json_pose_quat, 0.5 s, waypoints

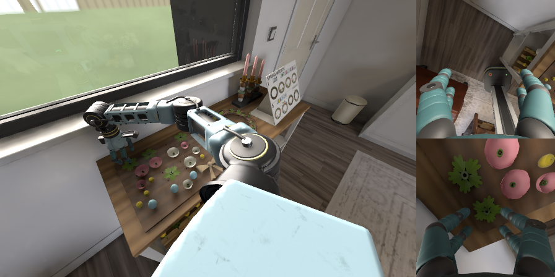R 576 -296 76, 0 0 -100, -58 82 0, 50, tips 19 -33 131, 19 33 131, -19 33 131, -19 -33 131. L 543 199 283, 0 0 -100, 0 -100 0, 112, tips 19 66 131, 19 -66 131, -19 -66 131, -19 66 131. Base. Head -67 45. Camera 87 -75 582, 27 -65 -71, -92 -39 0
{"right": {"position": [0.576, -0.296, 0.076], "rotation": [0.000, -0.303, 0.953, -0.002], "gripper": 0.050, "thumb": [0.019, -0.033, 0.131], "index": [0.019, 0.033, 0.131], "middle": [-0.019, 0.033, 0.131], "ring": [-0.019, -0.033, 0.131]}, "left": {"position": [0.543, 0.199, 0.283], "rotation": [0.000, -1.000, 0.000, 0.001], "gripper": 0.112, "thumb": [0.019, 0.066, 0.131], "index": [0.019, -0.066, 0.131], "middle": [-0.019, -0.066, 0.131], "ring": [-0.019, 0.066, 0.131]}, "base": [0.000, 0.000, 0.000], "head": [-1.168, 0.790]}

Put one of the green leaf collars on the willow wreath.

{"right": {"position": [0.571, -0.294, 0.075], "rotation": [0.000, -0.211, 0.977, -0.002]}, "left": {"rotation": [0.000, -1.000, 0.000, 0.000]}}
